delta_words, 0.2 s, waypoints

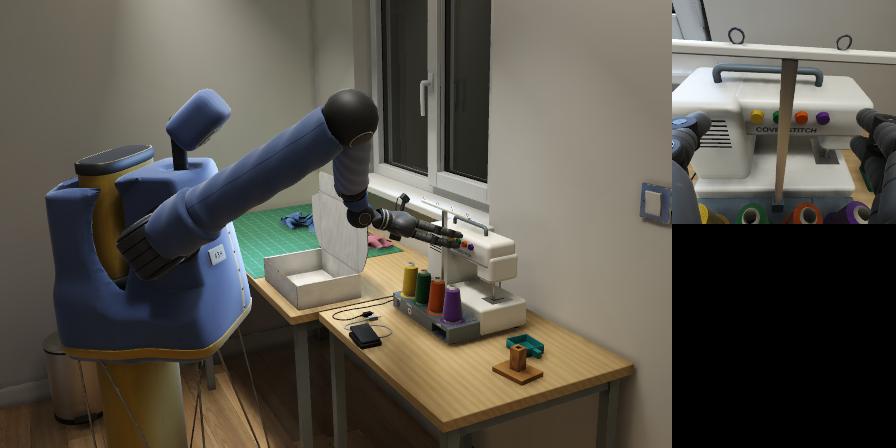R 280 576 1921, 88 33 34, 36 0 -93, 143, tips 0 -84 177, 15 81 179, -15 81 179. Camera 858, -1 27 96, 100 4 0

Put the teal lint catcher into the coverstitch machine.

R left 30 up 9 near 16 tipaway 1 cw 3 tipleft 4 close 16t500510499i500490499m500490499
